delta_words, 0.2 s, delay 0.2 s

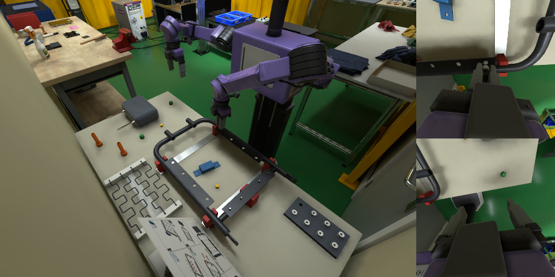R -175 497 965, 0 100 0, -66 0 75, 94. L 47 632 689, 0 100 -1, -45 1 89, 17. Base. Camera 750, -1 73 69, 100 2 0

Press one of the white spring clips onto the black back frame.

R right 0 L left 1 down 20 tipaway 0 close 17 B500500500
